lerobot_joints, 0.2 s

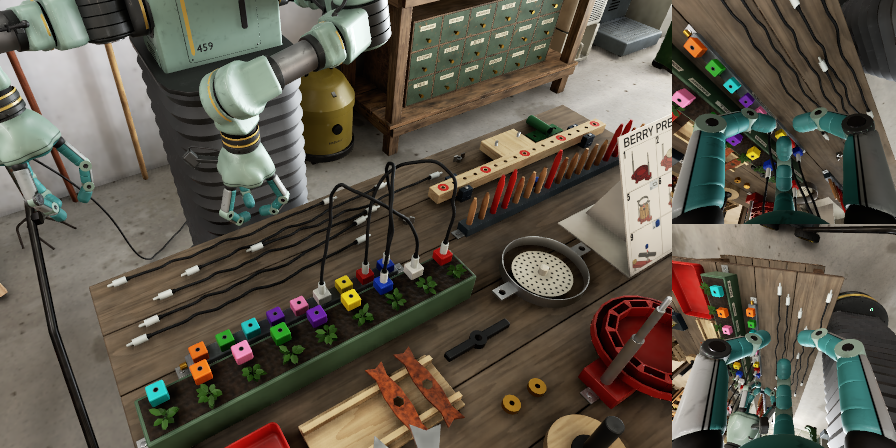R joints 105 79 -88 119 -117 109 30, 409 -391 297, 21 13 -97, -90 42 -14, 37, tips 0 -26 147, 23 13 146, -23 13 146. L joints 97 -5 -98 76 -113 100 -137, 482 -118 205, 0 0 -100, -99 10 0, 22, tips 0 19 133, 16 -10 133, -16 -9 133. Torso joints 370. Base. Camera 1109 -311 802, -62 36 -70, 50 87 0
{"right_j1.pos": 105.1, "right_j2.pos": 79.3, "right_j3.pos": -87.9, "right_j4.pos": 119.4, "right_j5.pos": -116.8, "right_j6.pos": 108.7, "right_j7.pos": 30.5, "right_grip.pos": 26, "right_thumb_x.pos": 0.0, "right_thumb_y.pos": -26.3, "right_thumb_z.pos": 146.5, "right_index_x.pos": 22.8, "right_index_y.pos": 13.4, "right_index_z.pos": 146.4, "right_middle_x.pos": -22.7, "right_middle_y.pos": 13.0, "right_middle_z.pos": 146.5, "left_j1.pos": 96.6, "left_j2.pos": -5.1, "left_j3.pos": -98.0, "left_j4.pos": 75.9, "left_j5.pos": -112.8, "left_j6.pos": 100.2, "left_j7.pos": -136.6, "left_grip.pos": 15, "left_thumb_x.pos": 0.0, "left_thumb_y.pos": 19.4, "left_thumb_z.pos": 132.8, "left_index_x.pos": 16.2, "left_index_y.pos": -9.7, "left_index_z.pos": 132.8, "left_middle_x.pos": -15.9, "left_middle_y.pos": -9.1, "left_middle_z.pos": 132.7, "t1.pos": 370.1, "forward.pos": 0.0, "left.pos": 0.0, "turn_left.pos": 0.0}

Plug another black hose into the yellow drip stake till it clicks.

{"right_j1.pos": 105.2, "right_j2.pos": 78.9, "right_j3.pos": -87.8, "right_j4.pos": 119.7, "right_j5.pos": -117.0, "right_j6.pos": 108.9, "right_j7.pos": 31.0, "right_grip.pos": 26, "right_thumb_x.pos": 0.0, "right_thumb_y.pos": -26.0, "right_thumb_z.pos": 146.5, "right_index_x.pos": 22.6, "right_index_y.pos": 13.2, "right_index_z.pos": 146.3, "right_middle_x.pos": -22.5, "right_middle_y.pos": 13.6, "right_middle_z.pos": 146.4, "left_j1.pos": 96.6, "left_j2.pos": -4.6, "left_j3.pos": -97.9, "left_j4.pos": 76.5, "left_j5.pos": -112.8, "left_j6.pos": 100.1, "left_j7.pos": -136.4, "left_grip.pos": 16, "left_thumb_x.pos": 0.0, "left_thumb_y.pos": 19.4, "left_thumb_z.pos": 132.8, "left_index_x.pos": 16.4, "left_index_y.pos": -9.9, "left_index_z.pos": 133.0, "left_middle_x.pos": -16.2, "left_middle_y.pos": -9.2, "left_middle_z.pos": 132.9, "t1.pos": 370.1, "forward.pos": 0.0, "left.pos": -0.5, "turn_left.pos": 0.0}
